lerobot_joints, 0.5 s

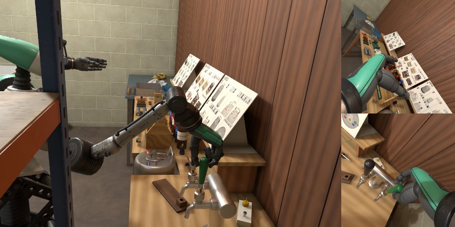R joints 33 80 31 63 60 -96 -14, 364 -734 1119, -1 1 -100, 91 -41 -2, 22, tips 15 28 124, 23 64 125, 6 66 125, -9 40 66, -21 39 59. L joints 63 49 -17 144 32 -88 134, 474 147 1277, 72 -69 -8, -69 -72 2, 96, tips 15 12 123, 21 -106 124, 4 -106 125, -13 -107 122, -28 -104 102. Torso joints 222. Base. Camera -180 -1202 1494, 62 72 -31, 77 -64 6
{"right_j1.pos": 33.0, "right_j2.pos": 80.1, "right_j3.pos": 30.6, "right_j4.pos": 63.2, "right_j5.pos": 59.7, "right_j6.pos": -96.3, "right_j7.pos": -14.4, "right_grip.pos": 23, "right_thumb_x.pos": 15.5, "right_thumb_y.pos": 27.7, "right_thumb_z.pos": 123.9, "right_index_x.pos": 23.4, "right_index_y.pos": 64.3, "right_index_z.pos": 125.0, "right_middle_x.pos": 6.5, "right_middle_y.pos": 65.6, "right_middle_z.pos": 125.4, "right_ring_x.pos": -9.5, "right_ring_y.pos": 40.0, "right_ring_z.pos": 65.8, "right_little_x.pos": -21.4, "right_little_y.pos": 39.0, "right_little_z.pos": 58.8, "left_j1.pos": 62.9, "left_j2.pos": 48.8, "left_j3.pos": -17.2, "left_j4.pos": 143.6, "left_j5.pos": 32.1, "left_j6.pos": -87.5, "left_j7.pos": 134.0, "left_grip.pos": 100, "left_thumb_x.pos": 15.0, "left_thumb_y.pos": 12.0, "left_thumb_z.pos": 123.1, "left_index_x.pos": 21.1, "left_index_y.pos": -105.7, "left_index_z.pos": 124.2, "left_middle_x.pos": 4.0, "left_middle_y.pos": -106.2, "left_middle_z.pos": 125.3, "left_ring_x.pos": -12.6, "left_ring_y.pos": -106.9, "left_ring_z.pos": 121.5, "left_little_x.pos": -28.1, "left_little_y.pos": -104.4, "left_little_z.pos": 102.2, "t1.pos": 221.5, "forward.pos": 0.0, "left.pos": 0.0, "turn_left.pos": 0.0}

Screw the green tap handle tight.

{"right_j1.pos": 31.0, "right_j2.pos": 83.9, "right_j3.pos": 18.0, "right_j4.pos": 74.6, "right_j5.pos": 40.3, "right_j6.pos": -102.5, "right_j7.pos": 42.3, "right_grip.pos": 4, "right_thumb_x.pos": 16.4, "right_thumb_y.pos": 40.2, "right_thumb_z.pos": 120.9, "right_index_x.pos": 22.6, "right_index_y.pos": 57.4, "right_index_z.pos": 123.5, "right_middle_x.pos": 5.7, "right_middle_y.pos": 56.4, "right_middle_z.pos": 122.5, "right_ring_x.pos": -9.9, "right_ring_y.pos": 40.0, "right_ring_z.pos": 60.1, "right_little_x.pos": -20.5, "right_little_y.pos": 39.5, "right_little_z.pos": 54.7, "left_j1.pos": 62.9, "left_j2.pos": 48.8, "left_j3.pos": -17.1, "left_j4.pos": 143.6, "left_j5.pos": 32.1, "left_j6.pos": -87.5, "left_j7.pos": 134.0, "left_grip.pos": 100, "left_thumb_x.pos": 15.0, "left_thumb_y.pos": 12.0, "left_thumb_z.pos": 123.1, "left_index_x.pos": 21.1, "left_index_y.pos": -105.6, "left_index_z.pos": 124.2, "left_middle_x.pos": 4.0, "left_middle_y.pos": -106.2, "left_middle_z.pos": 125.3, "left_ring_x.pos": -12.6, "left_ring_y.pos": -106.9, "left_ring_z.pos": 121.5, "left_little_x.pos": -28.1, "left_little_y.pos": -104.4, "left_little_z.pos": 102.2, "t1.pos": 221.5, "forward.pos": -0.2, "left.pos": -0.1, "turn_left.pos": 0.0}
